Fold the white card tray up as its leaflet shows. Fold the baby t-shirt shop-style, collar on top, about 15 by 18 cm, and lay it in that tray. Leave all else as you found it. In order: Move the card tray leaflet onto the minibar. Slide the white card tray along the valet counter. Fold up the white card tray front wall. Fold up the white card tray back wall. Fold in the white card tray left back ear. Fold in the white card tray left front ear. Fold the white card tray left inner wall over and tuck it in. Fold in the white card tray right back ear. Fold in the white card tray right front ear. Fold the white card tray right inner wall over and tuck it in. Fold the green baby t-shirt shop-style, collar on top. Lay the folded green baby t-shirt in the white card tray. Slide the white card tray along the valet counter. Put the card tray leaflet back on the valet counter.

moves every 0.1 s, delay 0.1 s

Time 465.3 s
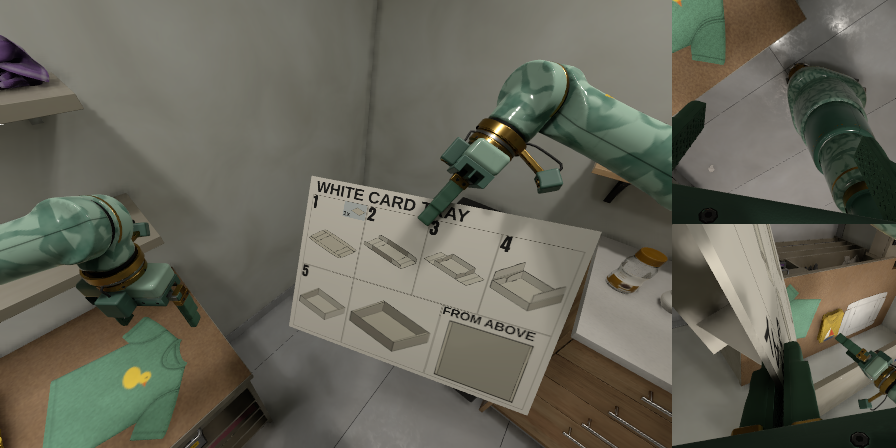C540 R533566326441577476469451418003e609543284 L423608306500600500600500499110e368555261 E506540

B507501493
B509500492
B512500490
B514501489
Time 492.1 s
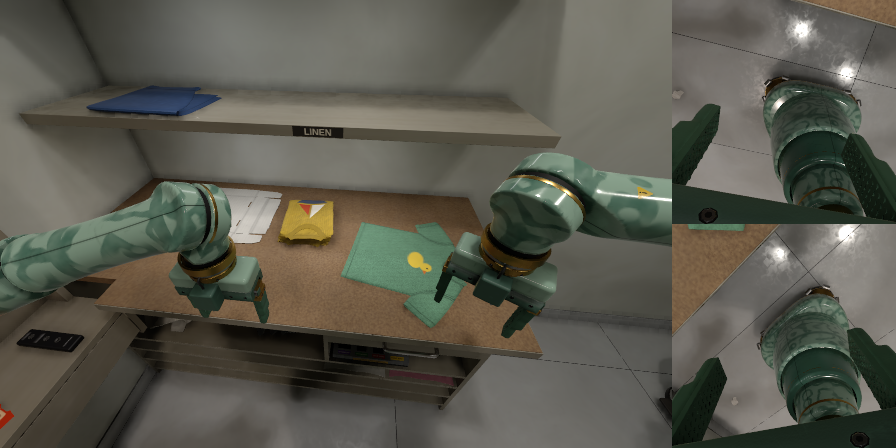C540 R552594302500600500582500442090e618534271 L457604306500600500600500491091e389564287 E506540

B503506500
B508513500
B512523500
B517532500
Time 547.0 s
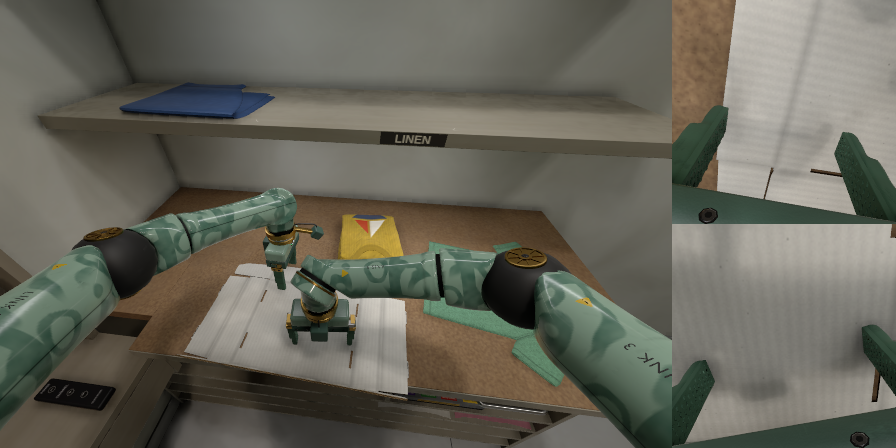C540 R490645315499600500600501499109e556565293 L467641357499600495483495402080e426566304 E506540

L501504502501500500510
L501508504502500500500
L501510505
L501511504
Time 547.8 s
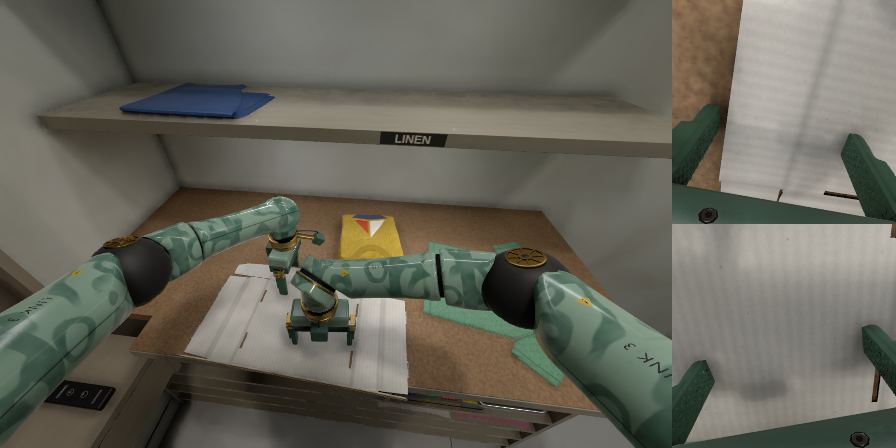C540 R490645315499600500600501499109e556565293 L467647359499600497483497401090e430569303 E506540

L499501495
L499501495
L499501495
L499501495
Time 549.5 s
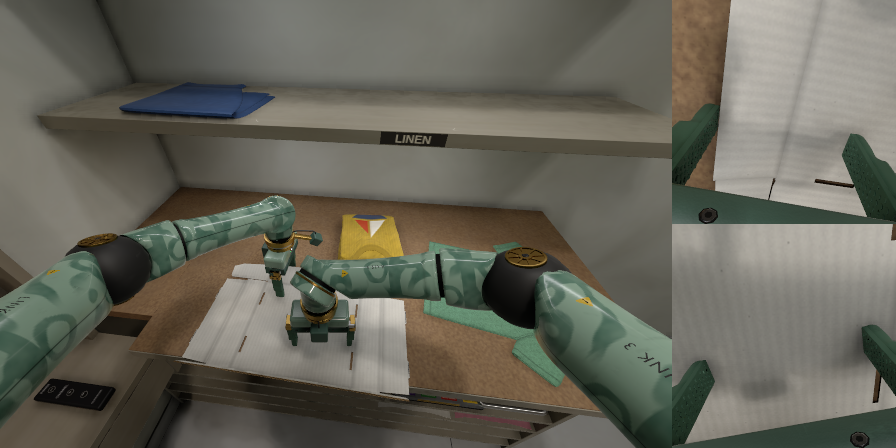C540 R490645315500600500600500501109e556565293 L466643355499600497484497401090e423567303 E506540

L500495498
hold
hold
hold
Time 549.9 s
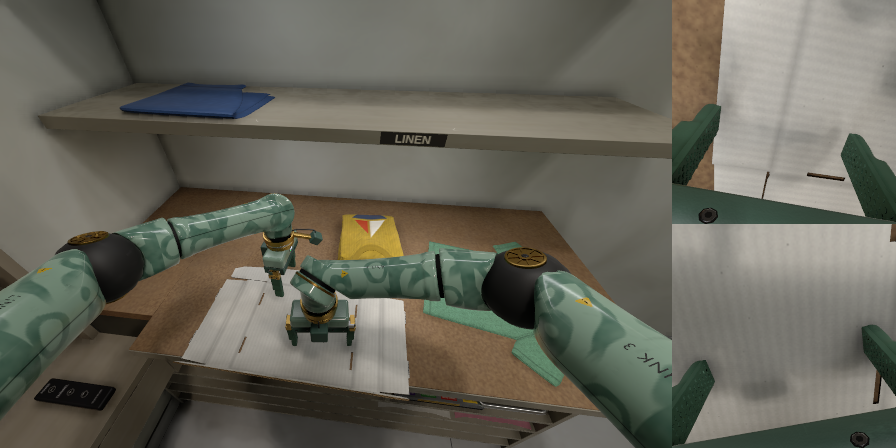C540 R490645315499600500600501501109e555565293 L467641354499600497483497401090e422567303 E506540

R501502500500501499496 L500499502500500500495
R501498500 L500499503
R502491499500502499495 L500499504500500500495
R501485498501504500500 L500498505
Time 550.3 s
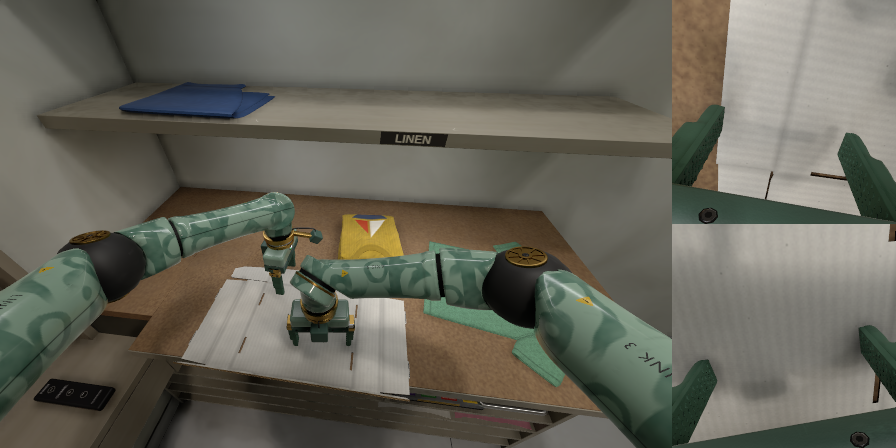C540 R491644314500600500600500499101e556564293 L467641355500600497483497401080e423566303 E506540

R501483497501507500495 L500498505500500500495
R501486496500509500500 L500499505
R501490495500511500495 L499500504501500500495
R502493493500513500500 L499501503
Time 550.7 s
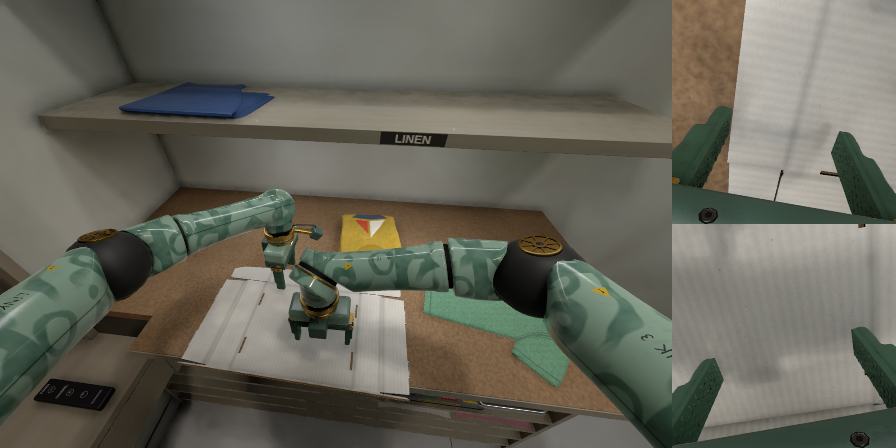C540 R491638313500600501599500487091e558561294 L466641357500600497483497401070e425566303 E506540

R502494493500514500495 L499501502501499500495
R502495493500515500500 L500501502
R502495493499515500495 L499501503500499500495
R502495493499514500500 L499501503
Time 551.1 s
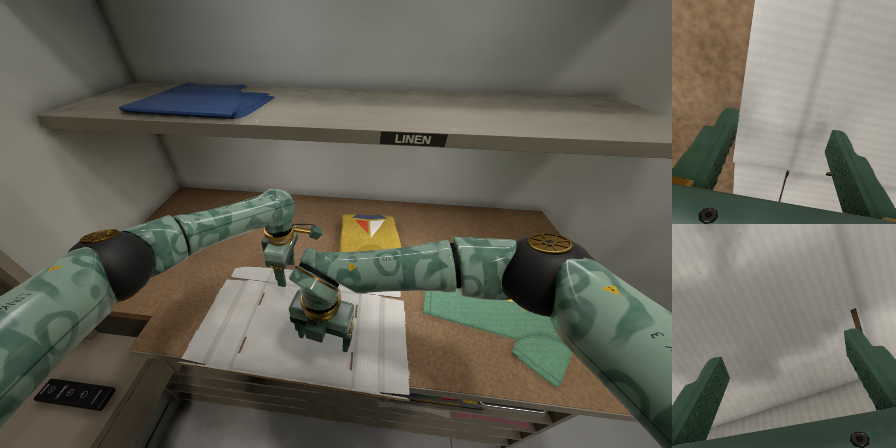C540 R492636310500600500594500465081e561560294 L466641358500600498484497401060e426567303 E506540

R503495493500514500495e506504499 L499500502501500500495
R503495493500514500500 L500500502501500500500
R502495493500514500497 L499500502501499500495
R502495493500514500495 L499501503
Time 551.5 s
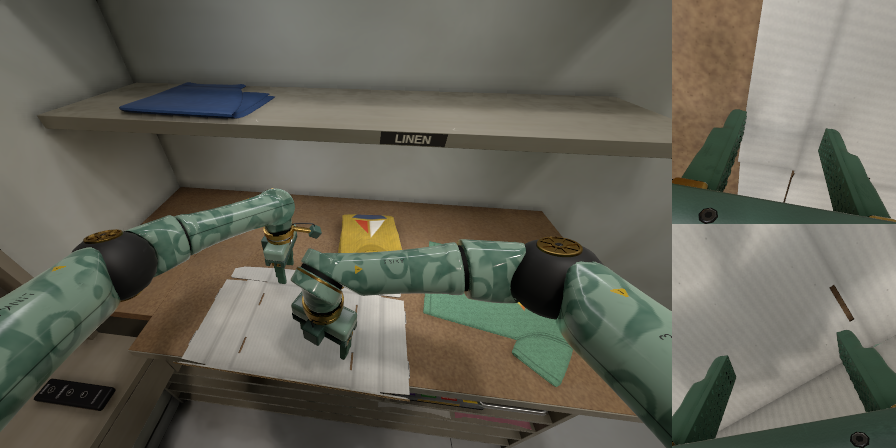C540 R493633308500600500584500446073e563561294 L466642360500600498485498401050e426567303 E506540

R502495493500514500497 L499501503500500500495
R502495493500514500496 L500500502500500500500
R502495493500514500500 L500500502501499500495
R502495492500514499497 L499500503
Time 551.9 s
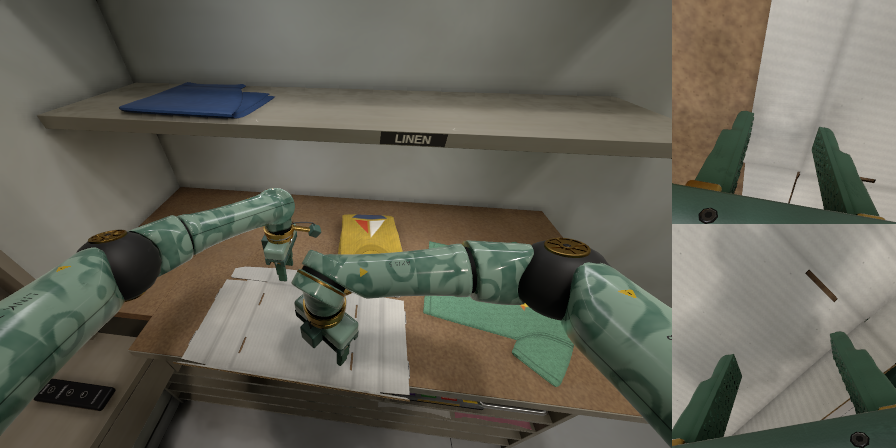C540 R494631305500600500571500430067e565562294 L465642361500600499486499401040e427567303 E506540

R502495493500515499500 L499501503501500500495
R502494493500515500497 L499500503
R502495493501514501500 L499500502500499500495
R502496493501513500500 L500500502
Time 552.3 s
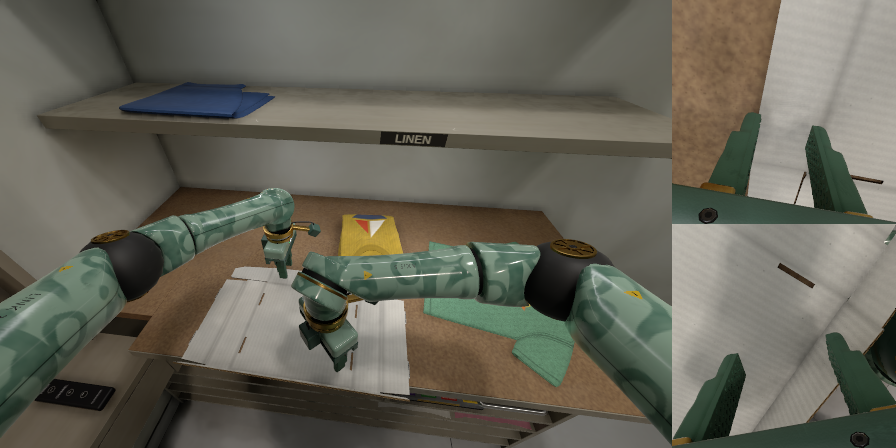C540 R495629302500600501554501416061e567562294 L465642362500600500486499401030e428567304 E506540

R501497493502514500500 L500501502501500500495
R500498492503514501497e504507498 L500501501501500500500
R500499492505513501500e504508497 L499501500500500500495
R500499493506512501500 L500501500
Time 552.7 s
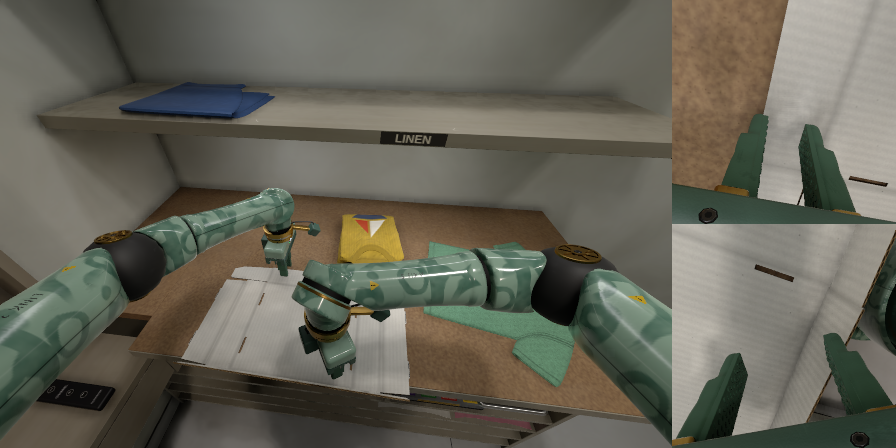C540 R495628299499600505536505407058e568564293 L465643363500600500487500401020e429567304 E506540

R500500493506512501500e500499500 L501501500500500500495
R500501492506513501496e498494503 L500501499
R500500492506513501500e496491503 L499501499500500500495
R500500492507513501500e494491503 L499501500
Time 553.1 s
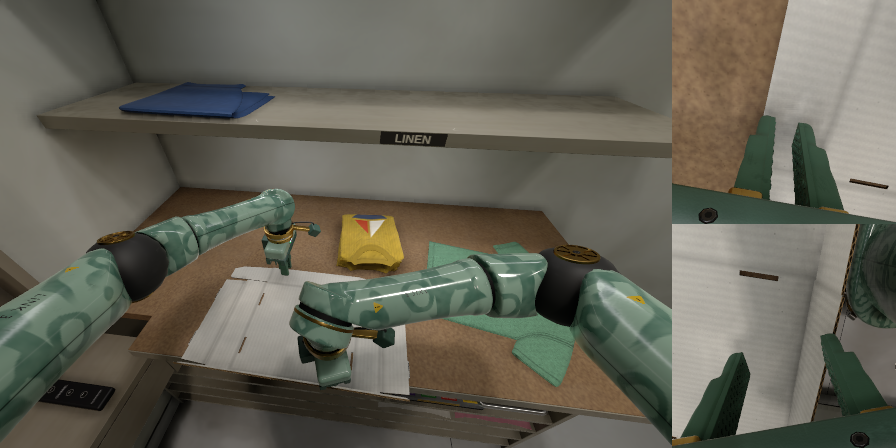C540 R495628296500599514517514403054e567563293 L465644363500600500487500401009e429568303 E506540

R500499492507513501500e492490503 L500501500
R500500492506513501497e491489504 L501502499
R500500493506512501500e489489503
R500503493506511501500e488491502 L500502499500500500497
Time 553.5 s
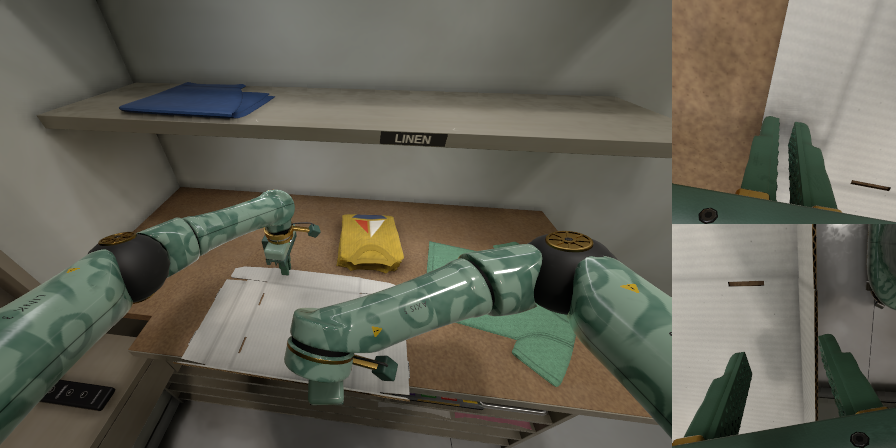C540 R495629293502597524498524403051e564558295 L465644363500600500486500401009e430568303 E506540

R500507494505510500500e488494502 L500503500
R500513495503508500500e488497501 L500505500500500500497
R500517497502504500500e490499500 L500506500
R500518498501502500500e492500500 L500506499
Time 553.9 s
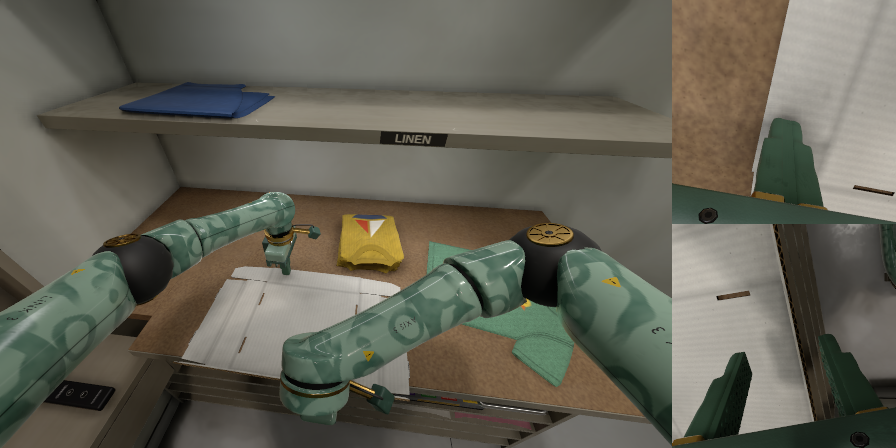C540 R495634291504596529487529405051e559557295 L465647363500600500486500401000e432569303 E506540

R501515499e496503500 L500505499
R500509500 L500504499
R500504500
hold
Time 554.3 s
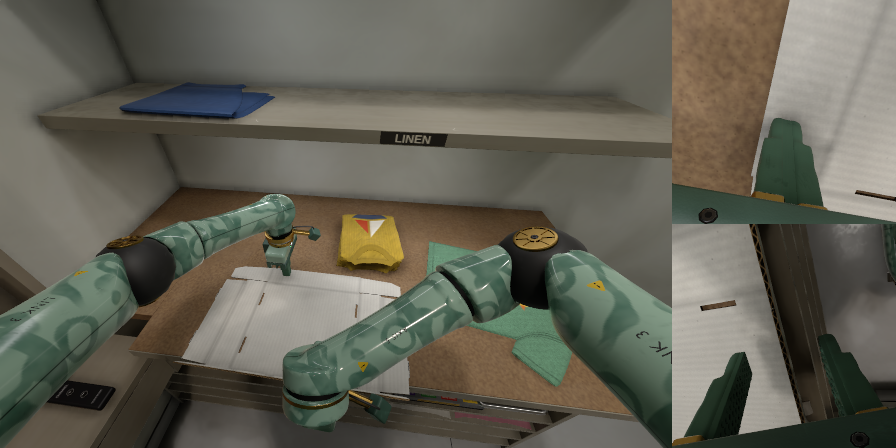C540 R495638291505596529487529405051e557558295 L465647363500600500486500401000e432569303 E506540

hold
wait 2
R500500501
hold
R500500501
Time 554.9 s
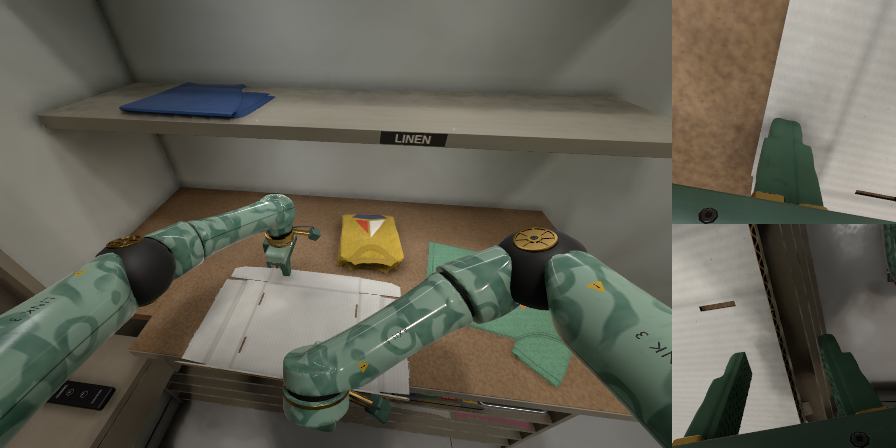C540 R495638291505596529487529405051e557558295 L465647363500600500486500401000e432569303 E506540

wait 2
R500500499500500500495
L500505499
R500500499
R500500500500500500495
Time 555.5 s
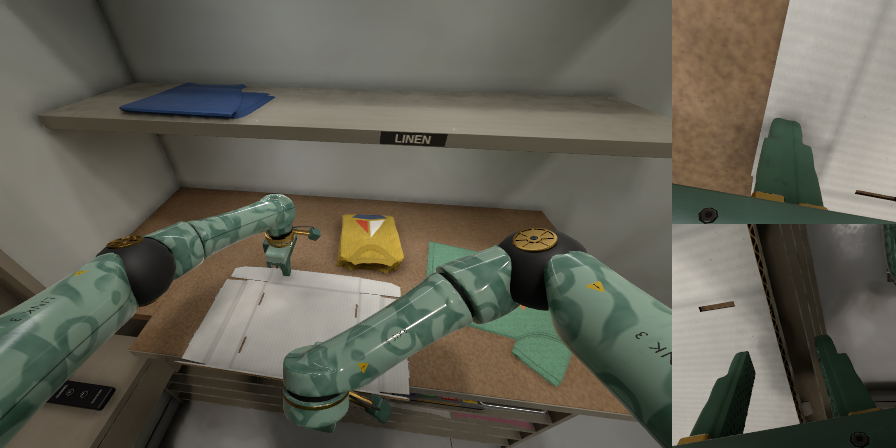C540 R495639291505596529487529405046e557558295 L465647363500600500486500401000e432569304 E506540

L500505499500500500500
R500500500500500500495
hold
R500500500500500500495
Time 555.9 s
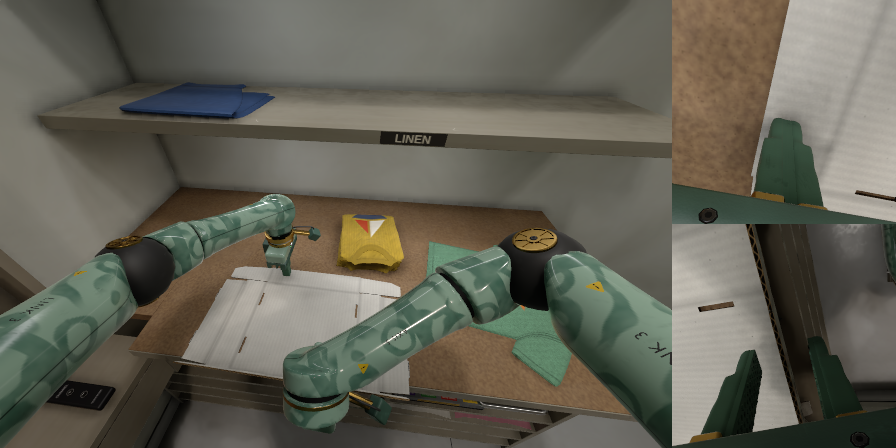C540 R495639291505596529487529405036e557558295 L465647363500600500486500401000e432569304 E506540

hold
R500500501500500500495
hold
R500500501500500500495
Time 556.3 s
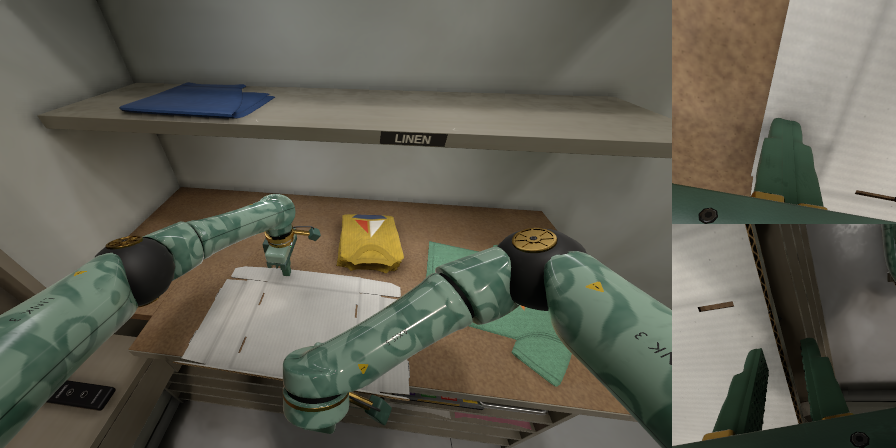C540 R495639291505596529487529405026e557558295 L465647363500600500486500401000e431569304 E506540

hold
R500500500500500500495
hold
R500500500500500500495
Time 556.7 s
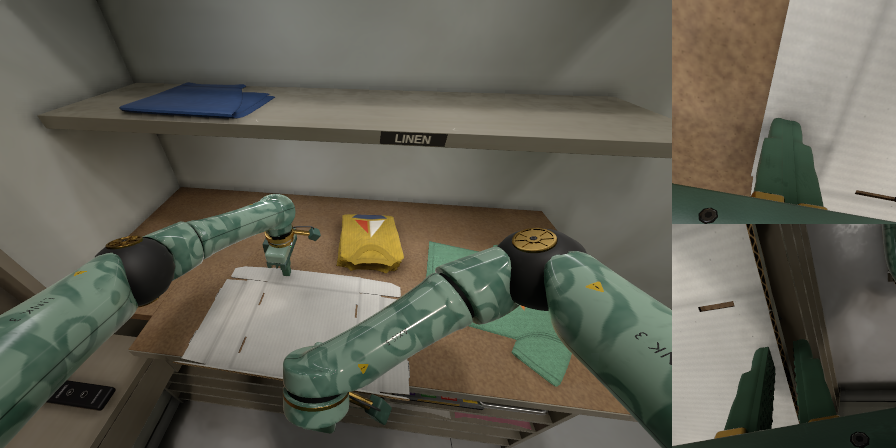C540 R495639291505596529487529405016e557558295 L465647363500600500486500401000e431569304 E506540

hold
R500500500500500500497
hold
R500500501500500500497
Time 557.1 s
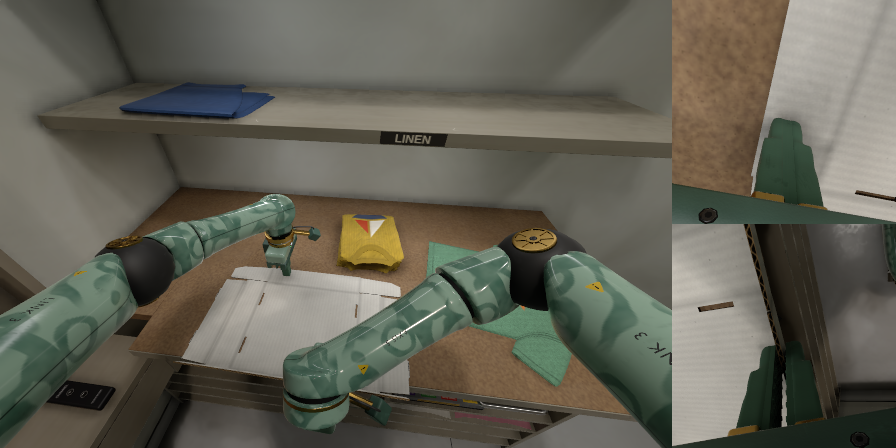C540 R495639291504596529487530405005e557558295 L465647363500600500486500401000e431569304 E506540

hold
R500500500
hold
hold
R500500500499500500504
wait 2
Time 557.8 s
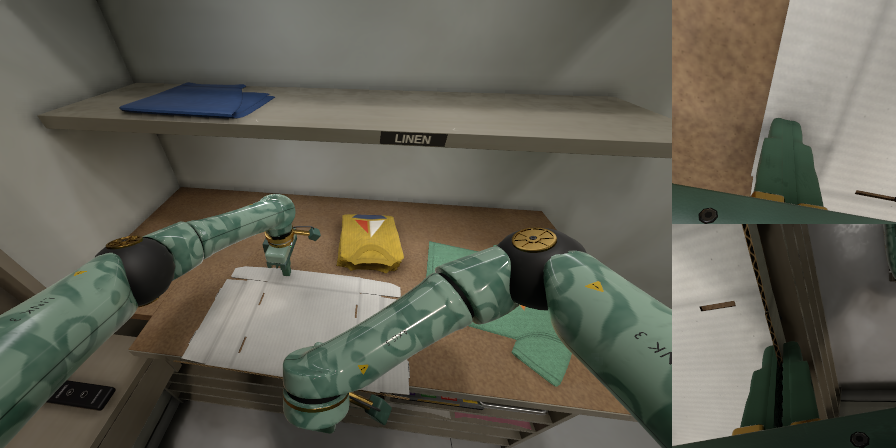C540 R495639291504596529487530405002e557558295 L465647363500600500486500401000e431569304 E506540

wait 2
R500499500499500500500
R500497500498500501500
R500493500496500501500
R500490501495500501500
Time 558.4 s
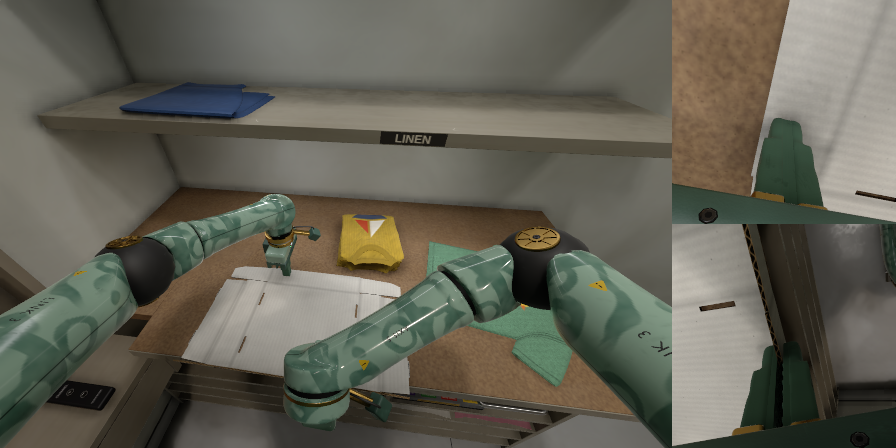C540 R495637291504596527487527405002e558557295 L465647363500600500486500401000e432569303 E506540

R500486502493500501500
R500484502492500502500
R501481504491500502500
R501480505490500502500
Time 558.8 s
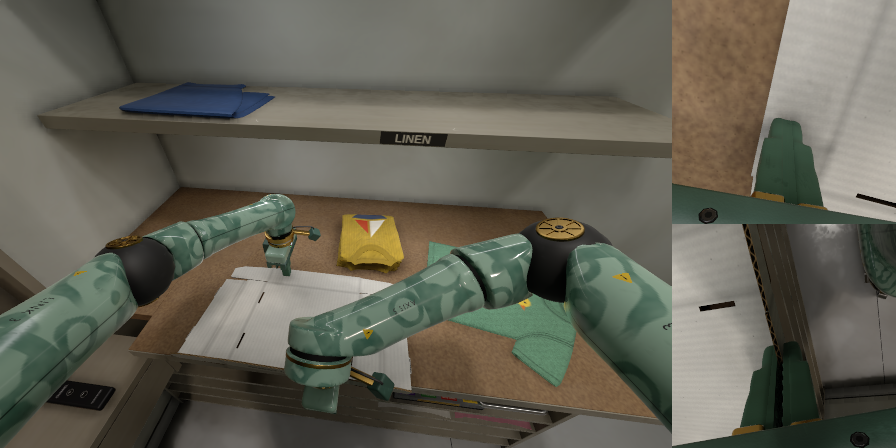C540 R496630292502599515486516402002e563554296 L465647363500600500486500401000e432569303 E506540

R501478506488500502500
R501477508488500502500
R501475510487501502500
R502474512487501502500
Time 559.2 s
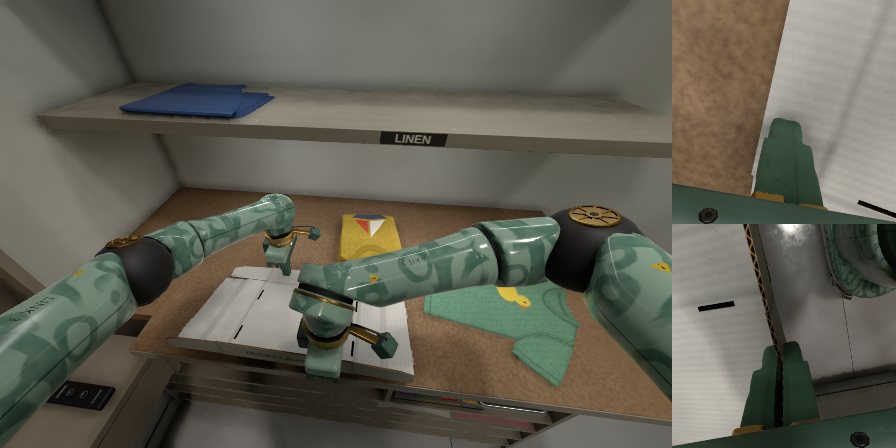C540 R496621296500600497486497401002e567550296 L465647363500600500486500401000e432569304 E506540

R502475513487500502500
R502476514487500502500
R503478516488501502500
R503479517488501501500
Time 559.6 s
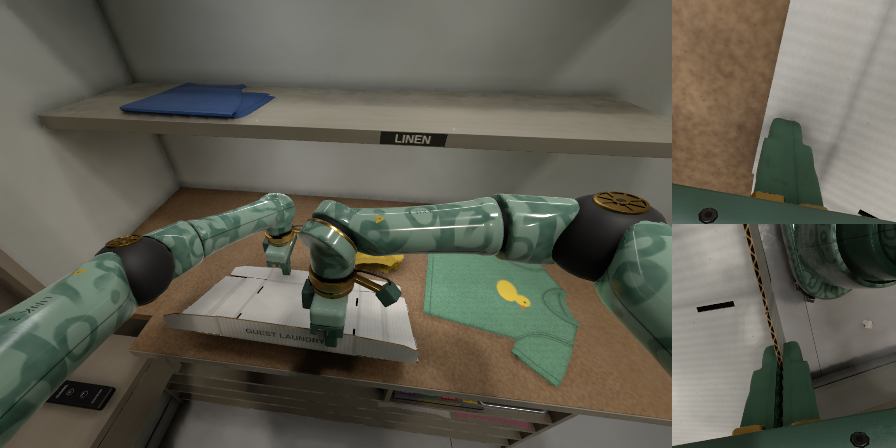C540 R497610301497597477487476404002e568546296 L465646364500600500486500401000e432569304 E506540

R503481517489501501500
R502483516490500501500
R502486515492500502500
R502488514493501501500
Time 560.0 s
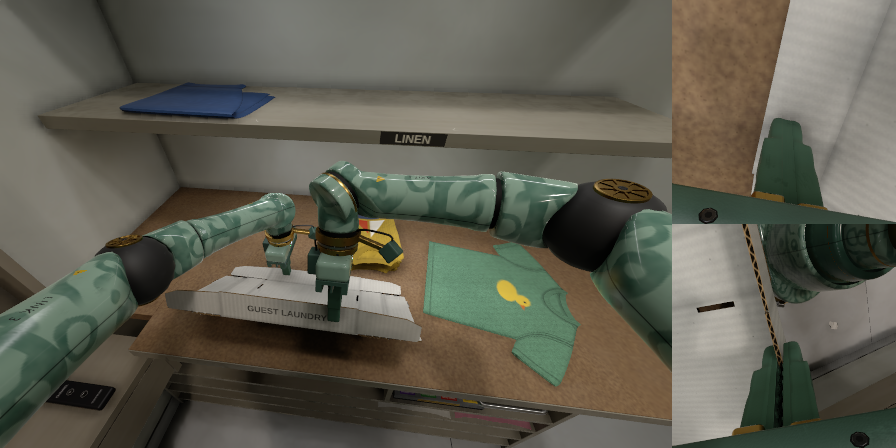C540 R498603308495592461488461409002e565543297 L465646364500600500487500401000e432569304 E506540

R501491512494501501500
R501493510495500501500
R501495508
R500497505499501500500
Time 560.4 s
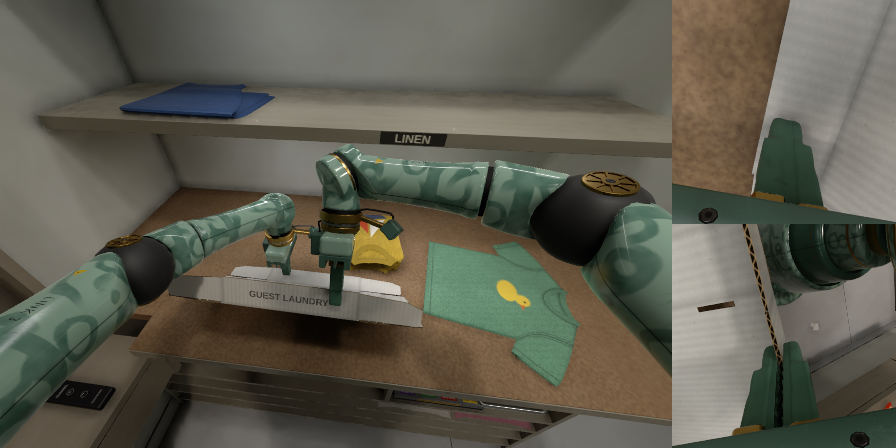C540 R498600311494589454488454412002e562541297 L465646364500600500487500401000e432569304 E506540

R500499503
hold
hold
R500498504498500501500
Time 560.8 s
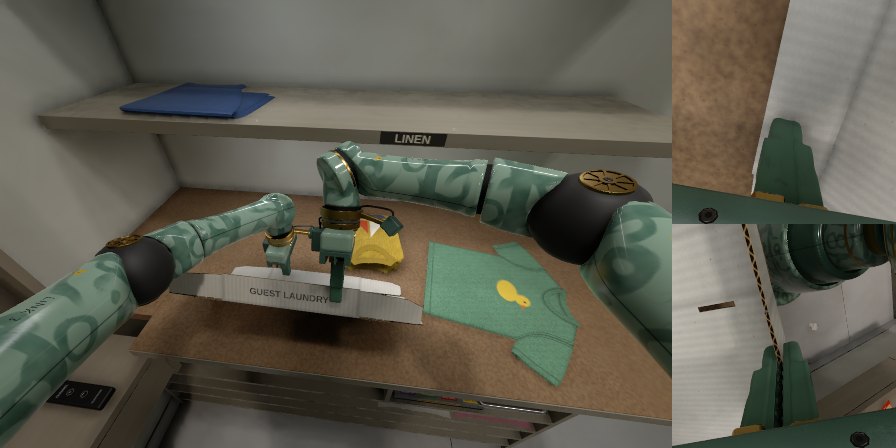C540 R498599312494588454488453413002e561541297 L465646364500600500487500401000e432569304 E506540

R500496506497500501500
R501494509496501501500
R501493511494501501500
R501493512494500501500
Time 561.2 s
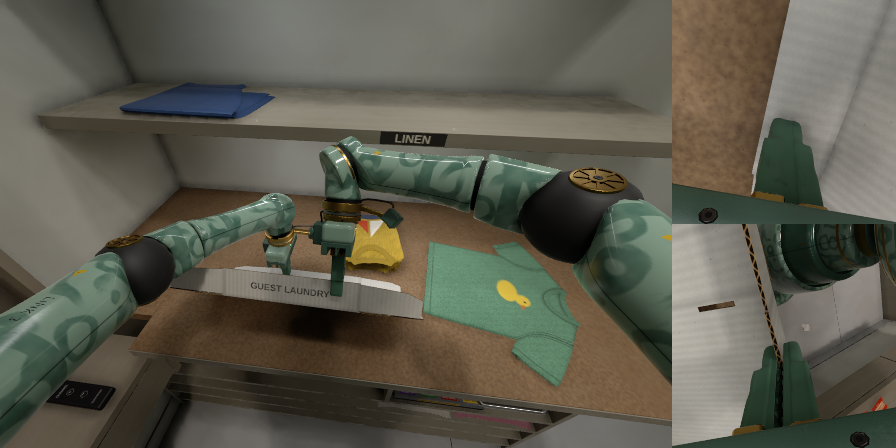C540 R499597315493585447488447416002e557540297 L465646364500600500487500401000e432569304 E506540

R501494512495500501500
R501495509496501501500
R500497506
R500498504
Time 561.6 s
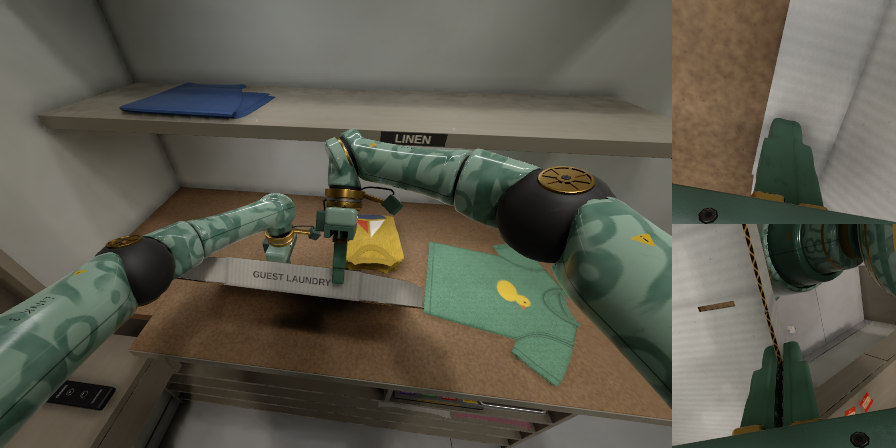C540 R499595318492581442489441420002e552540297 L465647363500600500487500401000e432569304 E506540

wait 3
L500506499
L500505499
L500502499
L500499499
